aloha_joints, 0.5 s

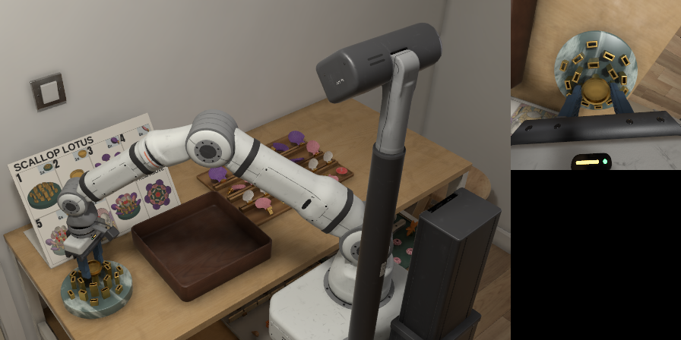R joints -43 51 75 -1 55 -165, 542 446 97, 0 -1 -100, -48 88 -1, 45. Torso joints 512. Base. Camera -575 844 1205, 62 -52 -59, -64 -77 0
[-0.749, 0.889, 1.303, -0.009, 0.955, -2.886, 0.41, 0.512, 0.000, 0.000, 0.000]

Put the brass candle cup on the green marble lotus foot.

[-0.748, 0.893, 1.304, -0.009, 0.948, -2.887, 0.32, 0.512, 0.000, 0.000, 0.000]
